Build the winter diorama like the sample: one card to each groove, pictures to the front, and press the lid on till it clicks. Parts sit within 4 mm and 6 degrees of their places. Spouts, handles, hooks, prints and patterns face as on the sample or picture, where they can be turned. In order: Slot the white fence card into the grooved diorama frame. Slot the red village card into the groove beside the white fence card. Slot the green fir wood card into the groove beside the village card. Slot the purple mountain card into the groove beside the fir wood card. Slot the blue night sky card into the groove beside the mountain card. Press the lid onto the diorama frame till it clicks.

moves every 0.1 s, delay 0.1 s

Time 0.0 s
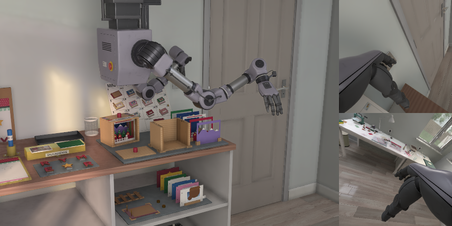C514 R625617740513599503524500403096t515488623i526605624m505606625r484606622l460602603e542606744 L522612925511599510494510401096t515512623i526395624m505394625r484394622l460398603e466618856

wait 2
Rr501490501l500498501
Rr504458494l505476507
Rr505437467l511447495
Rr503450447l512440467
Rr501479458l507463454
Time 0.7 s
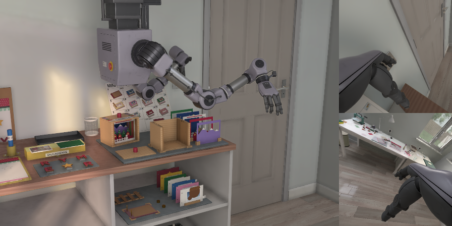C514 R625617740513599503524500403096t515488623i526605624m505606625r489549602l469559605e542606744 L522612925511599510494510401096t515512623i526395624m505394625r484394622l460398603e466618856

Rr500497480l501491467
Rr500499493l499502485
Rr500500495l500501494
Rl500500496 B501498501
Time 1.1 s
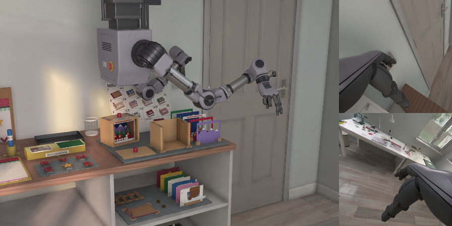C514 R625617740513599503524500403096t515488623i526605624m505606625r489539569l473538562e542606744 L522612925511599510494510401096t515512623i526395624m505394625r484394622l460398603e466618856

B505493505
B510485511
B516477517
B521470521
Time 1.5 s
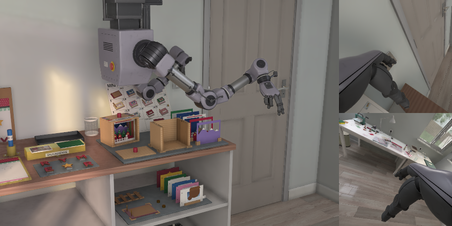C514 R629617742513599504526500403096t515488623i526605624m505606625r489540566l473538559e548606744 L523611924511599510496510401096t515512623i526395624m505394625r484394622l460398603e469618853

B526463526
B531457531
B534453534
B537449537
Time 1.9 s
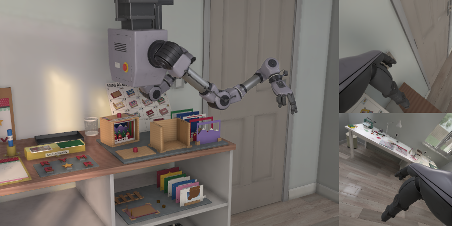C514 R648617748513599504533500406096t515488623i526605624m505606625r489540566l473538559e568606743 L528612921510599511504510401096t515512623i526395624m505394625r484394622l460398603e480618846

B540444540
B541442541
B543441543
B544441544
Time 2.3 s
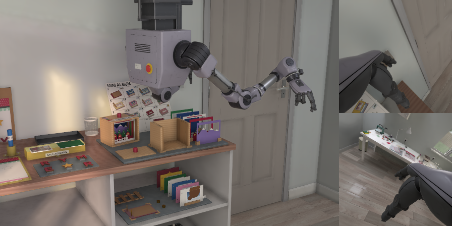C514 R674617759512599506544500410096t515488623i526605624m505606625r489540566l473538559e597606746 L535612918509599512516510402096t515512623i526395624m505394625r484394622l460398603e497618837

B542443542
B541443541
B538447538
B536450536
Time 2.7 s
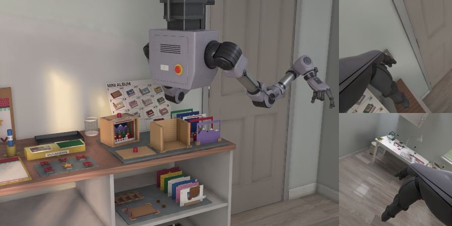C514 R701617775511599507555500416096t515488623i526605624m505606625r489540566l473538559e624605752 L543612915508599513527510404096t515512623i526395624m505394625r484394622l460398603e514618831

B533455533
B528460529
B524466525
B519472520
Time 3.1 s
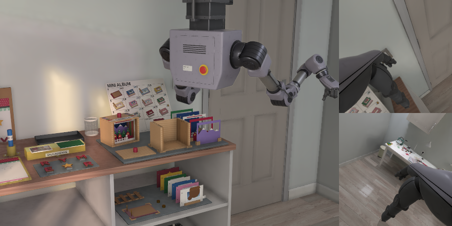C514 R719617789510599508562500422096t515488623i526605624m505606625r489540566l473538559e644605759 L549611914506599514536510407096t515512623i526395624m505394625r484394622l460398603e527618827

B514479515
B509487509
hold
B500499503
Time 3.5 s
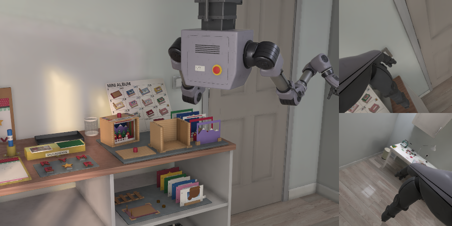C514 R726617796510599509565500424096t515488623i526605624m505606625r489540566l473538559e651605761 L551612913506599514540510409096t515512623i526395624m505394625r484394622l460398603e532618827

B498498507
B497495512
B496492518
B495490523
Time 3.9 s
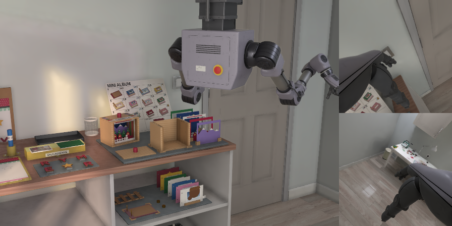C514 R725617798510599509567500426096t515488623i526605624m505606625r489540566l473538559e650606762 L547611912505599514542510410096t515512623i526395624m505394625r484394622l460398603e530618824

B494488529
B493487533
B492485537
B491482543
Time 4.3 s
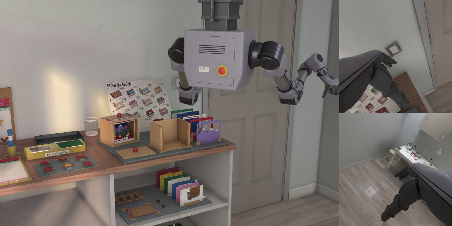C514 R722617808509599510573500432096t515488623i526605624m505606625r489540566l473538559e650605766 L535611906504599514549510414096t515512623i526395624m505394625r484394622l460398603e525618816

B490481547
B489479553
B489478555
B488475560
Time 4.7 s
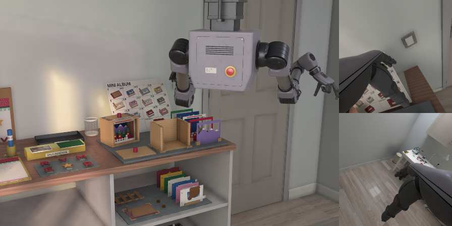C514 R714617823507599511582500443096t515488623i526605624m505606625r489540566l473538559e649605771 L515611893502599515561510422096t515512623i526395624m505394625r484394622l460398603e518618802

B487474563
B486472568
B486471571
B486469575
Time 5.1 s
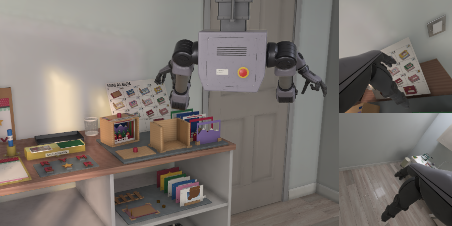C514 R701617840505599512591500459096t515488623i526605624m505606625r489540566l473538559e647605778 L493611872499599515575510434096t515512623i526395624m505394625r484394622l460398603e512618783

B485469576
B484468578
B484467581
B484465584
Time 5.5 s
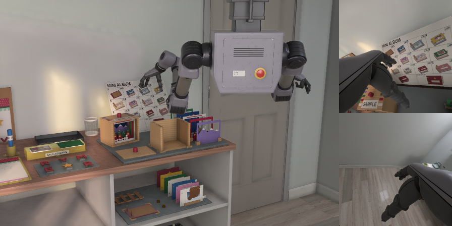C514 R682617858502599513598500481096t515488623i526605624m505606625r489540566l473538559e643605785 L471611842496599514588510453096t515512623i526395624m505394625r484394622l460398603e510618759

B484465586
B483464588
B482463589
B482463590
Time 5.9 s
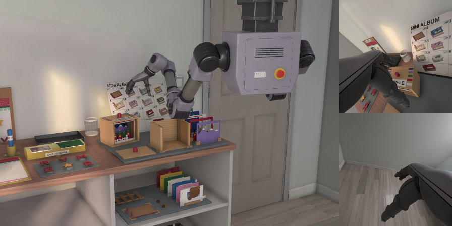C514 R656617872499599513600500506096t515488623i526605624m505606625r489540566l473538559e637605792 L456611804493599513597510476096t515512623i526395624m505394625r484394622l460398603e515618733

B483463590
B483463590
B483462591
B482462591
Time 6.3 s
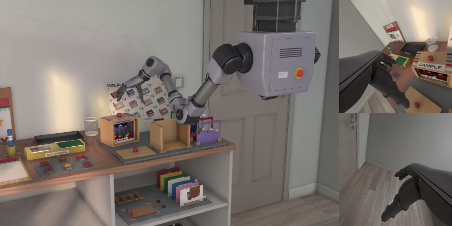C514 R627617879496599512595500532096t515488623i526605624m505606625r489540566l473538559e629605797 L451611762490599511599510502096t515512623i526395624m505394625r484394622l460398603e526618709

B482462591
B483463590
B483464589
B483465587
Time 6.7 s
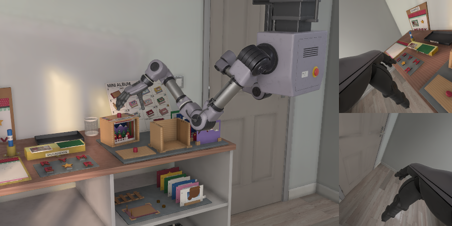C514 R597617879493599511583500555096t515488623i526605624m505606625r489540566l473538559e620605800 L457612720487599508596510528096t515512623i526395624m505394625r484394622l460398603e543618688

B484466583
B484466582
B485468578
B485468577
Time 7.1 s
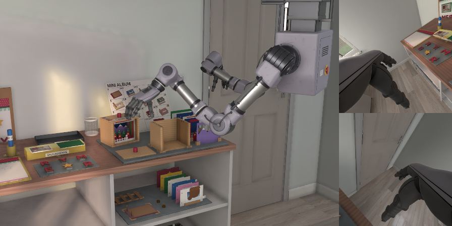C514 R569617871490599509568500573096t515488623i526605624m505606625r489540566l473538559e611605800 L472611684486599504586510550096t515512623i526395624m505394625r484394622l460398603e563618673

B485470573
B486472569
B487473566
B487474563
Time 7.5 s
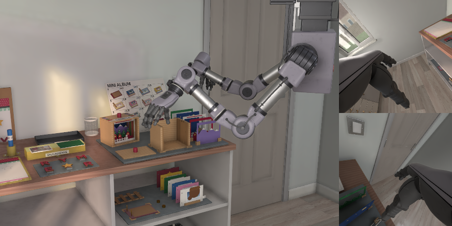C514 R548617859489599507551500586096t515488623i526605624m505606625r489540566l473538559e604605798 L492612656485599501574510567096t515512623i526395624m505394625r484394622l460398603e583618665

B488476559
B489478554
B490480551
B490481546
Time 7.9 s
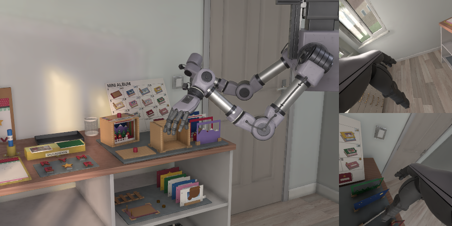C514 R533617847488599505536500593096t515488623i526605624m505606625r489540566l473538559e598605796 L512611637485599499561510578096t515512623i526395624m505394625r484394622l460398603e599618661

B491484541
B492485537
B493487532
B494489526
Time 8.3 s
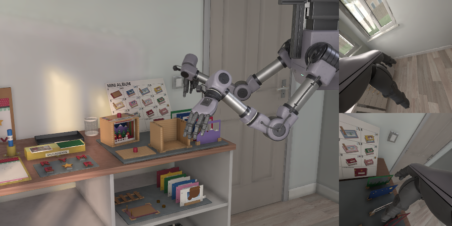C514 R523617837487599503524500597096t515488623i526605624m505606625r489540566l473538559e595605794 L528611626485599497552510585096t515512623i526395624m505394625r484394622l460398603e611618660

B496492521
B497494516
B498496511
B498498506
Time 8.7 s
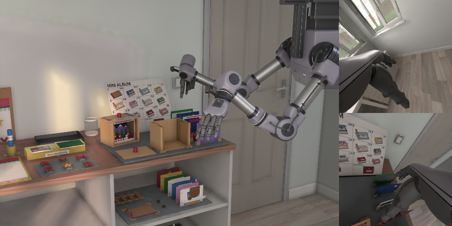C514 R519617831487599502519500598096t515488623i526605624m505606625r489540566l473538559e593605793 L536611621486599496547510588096t515512623i526395624m505394625r484394622l460398603e616618660

hold
hold
hold
hold
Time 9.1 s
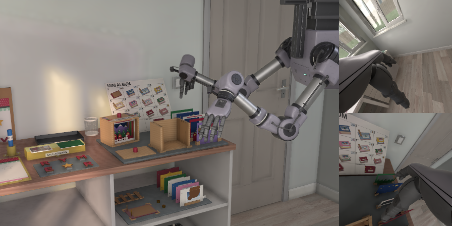C514 R519617831487599502518500598096t515488623i526605624m505606625r489540566l473538559e593606793 L537612620486599496546510588096t515512623i526395624m505394625r484394622l460398603e616618660

hold
B499501501
B493508509
B484518520
B478524527
B481521524
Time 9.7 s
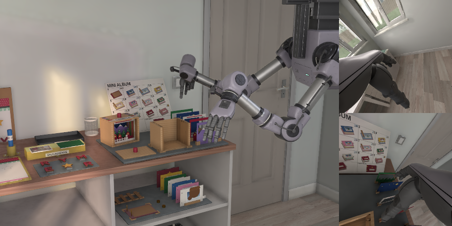C514 R520617821487599502515500599096t515488623i526605624m505606625r489540566l473538559e596605784 L545611611486599495543510590096t515512623i526395624m505394625r484394622l460398603e626618652

B490511513
hold
hold
hold
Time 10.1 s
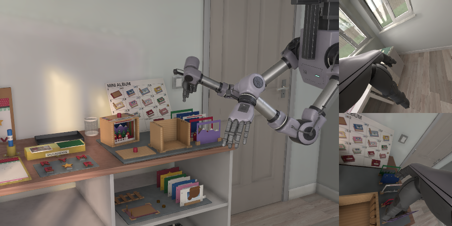C514 R521617811487599502511500599096t515488623i526605624m505606625r489540566l473538559e598606779 L554612603486599495540510591096t515512623i526395624m505394625r484394622l460398603e631618648

hold
hold
R503503505500497501500t500502501i500499501m500498500
R506506511501493502500t500505501i500495501m500495500
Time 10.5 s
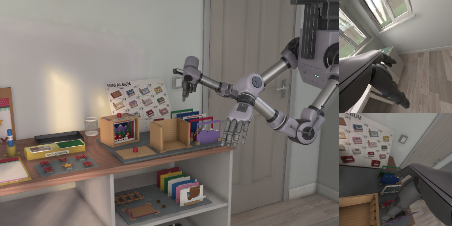C514 R521617812487599501511500599096t515488623i526605624m505606625r489540566l473538559e599606780 L554611603486599495540510591096t515512623i526395624m505394625r484394622l460398603e630618648

R511511519501489503500t500508501i499492501m500492500
R514514525502486505500t500509501i499492500m500490500
R517516530502483506500t500510500i500495498m500489500
R517516530502482506500t500510500i500497498m500489500
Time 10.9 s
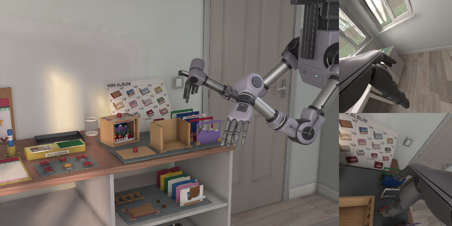C514 R526622820481598501494498600082t515498625i525594627m505596625r489540566l473538559e610617791 L554612603486599495540510591096t515512623i526395624m505394625r484394622l460398603e630618648

R516515530502482506500t500511500i500496499m500489500
R516516530502482506500t500511500i499493500m500489500
R514515526502482506500t500511500i499490500m500489500
R512516522502482506500t500510500i499489500m500489500
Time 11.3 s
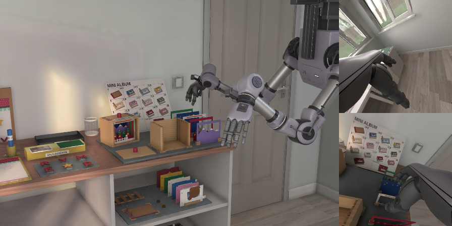C514 R532629832473596498468493595058t515511625i524587625m505582625r489540566l473538559e629623811 L554612603486599495540510591096t515512623i526395624m505394625r484394622l460398603e630618648

R511522520501487505500t500510500i499489500m500490500
R511528518501493503500t500509500i499489500m500495500
R507527511t500508500i499490500m500495500
R502521504500499500500t500503500i500495500m500496500
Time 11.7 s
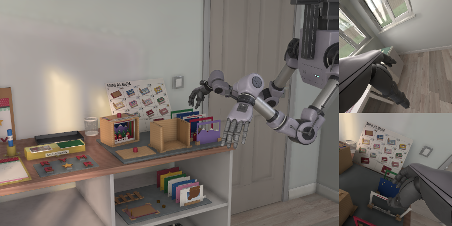C514 R537638840468595495454489588034t515523625i523573625m505571625r489540566l473538559e643622824 L554612603486599495540510591096t515512623i526395624m505394625r484394622l460398603e630618648

R500512501t500500499i500499500m500499500
R500505501t500507498i500496499m500496499r500500499l500500499
Rt500501500i500498500m500499500r500501500l500499500
Rt500502500i500498500m500498500
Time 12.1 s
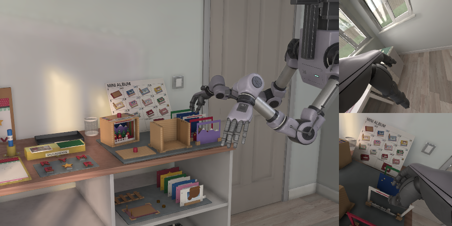C514 R537643841469595494453490588024t515528623i522568625m505567625r489540566l473538559e643622823 L554612603486599495540510591096t515512623i526395624m505394625r484394622l460398603e630618648

Rt501508498i500495499m500495498r500500498l500500498
Rt500499500i500501500m500501500r500499500l500501500
Ri500501501
Ri500503501r500500501
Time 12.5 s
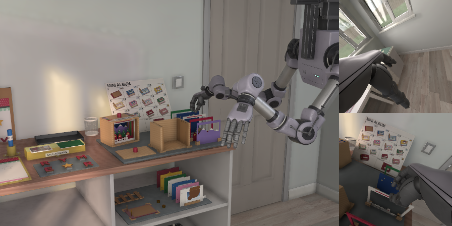C514 R537643841469595495453490588020t516530623i522566625m505565624r489540565l473538558e643622823 L554612603486599495540510591096t515512623i526395624m505394625r484394622l460398603e630618648

R500502500t500499501i500499500m500499501l500500501
R500509499t500503500i500495499m500496500
R500517499t500504501i499494500m500495500
R500520499t500504500m500495500
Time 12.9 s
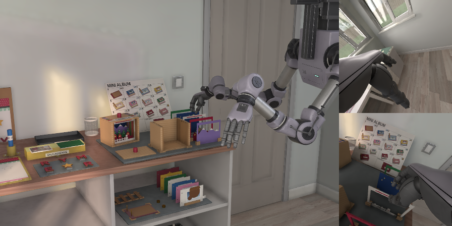C514 R537645841469595495453490588021t515529624i522564625m505565625r489540566l473538560e644623822 L554612603486599495540510591096t515512623i526395624m505394625r484394622l460398603e630618648

R500518500t500504500i500495500m500495500
R499511500t500505500i499494500m500495500
Ri499494500m500495500
Rt500504500i499494500m500495500
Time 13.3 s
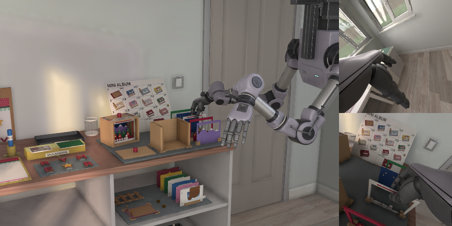C514 R537651840469595494453490588009t515534624i521558626m505558625r489540566l473538560e645624820 L554612603486599495540510591096t515512623i526395624m505394625r484394622l460398603e630618648

Rt500505500i499494500m500495500
Rt500505500m500494500
Rt500505500i500497499
Rt500503499i500496499m500499499
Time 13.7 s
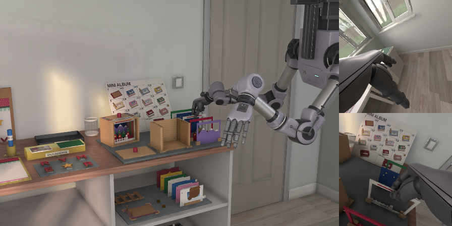C514 R537651840469595495453490588000t515538625i521553626m505552626r489540566l473538560e645624820 L554612603486599495540510591096t515512623i526395624m505394625r484394622l460398603e630618648

R500499500t501508497i500494498m500498498r500500498l500500498
R500492500t501512495i499492497m500496497r500500497
R500482500r500500497l500500497
R500469500t501512496i499492497m500495498r500500497
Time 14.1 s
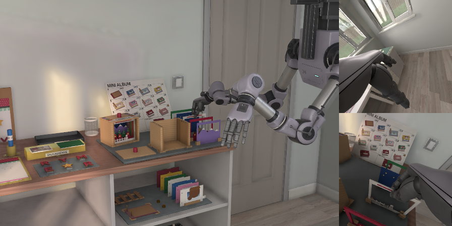C514 R537649840469595495453490588000t515539624i521551626m505552625r489540564l473538558e644624821 L554612603486599495540510591096t515512623i526395624m505394625r484394622l460398603e630618648

R500460501r500500497l500500498
R500456501r500500497l500500498
R500455500500500500500r500500497l500500498
R499455499
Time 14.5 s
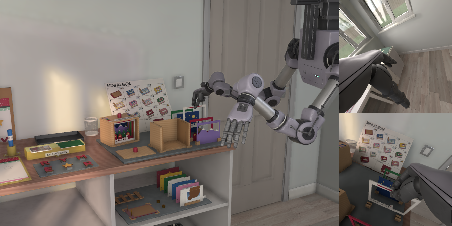C514 R537633841468595495453489588000t515539624i521551626m505552625r489540560l473538555e640619827 L554612603486599495540510591096t515512623i526395624m505394625r484394622l460398603e630618648

R498456497t502512496r500501498l500501498
R495458490
R491461482
R485469471499500501500r500501498l500501498
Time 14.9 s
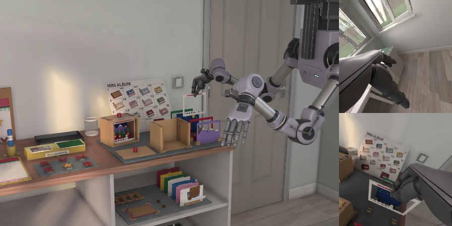C514 R535615838468595495453489588000t515539624i521551626m505552625r488541558l473539553e630616825 L554612603486599495540510591096t515512623i526395624m505394625r484394622l460398603e630618648

R480479462498500502500
R477488455498500503500
R476495452
R475499452499500502500
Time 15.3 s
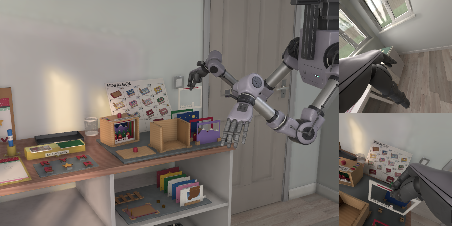C514 R527607822465593492454490588000t515539624i521551626m505551625r488542556l472540551e616619800 L554611603486599495540511591096t515512623i526395624m505394625r484394622l460398603e630618648

R475501452499500503500
R476501453499500503500
R476501452499499502500
R476501455499499503500
